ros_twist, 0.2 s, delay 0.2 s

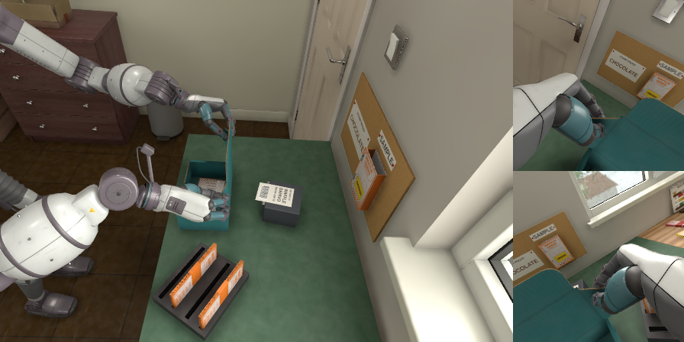R 814 -139 926, 52 63 -58, 77 -64 1, 0, tips 21 49 152, 30 67 154, 5 72 155. L 813 136 923, 54 -62 -57, -76 -65 0, 0, tips 21 -46 152, 30 -64 154, 5 -67 155. Base. Camera 874 -661 1570, 4 70 -71, 100 1 7

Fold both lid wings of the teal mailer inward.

right_twist: {linear: {x: -0.042, y: 0.061, z: -0.009}, angular: {x: 0.02, y: -0.03, z: -0.66}}
right_gripper: {position: 0.000}
right_thumb: {thumb_x: 0.000, thumb_y: 0.000, thumb_z: 0.000}
right_index: {index_x: 0.000, index_y: 0.000, index_z: 0.000}
right_middle: {middle_x: 0.000, middle_y: 0.000, middle_z: 0.000}
left_twist: {linear: {x: -0.041, y: -0.064, z: -0.010}, angular: {x: 0.01, y: -0.02, z: 0.68}}
left_gripper: {position: 0.000}
left_thumb: {thumb_x: 0.000, thumb_y: 0.000, thumb_z: 0.000}
left_index: {index_x: 0.001, index_y: 0.008, index_z: 0.000}
left_middle: {middle_x: 0.000, middle_y: 0.000, middle_z: 0.000}
cmd_vel: {linear: {x: 0.000, y: 0.000}, angular: {z: 0.00}}
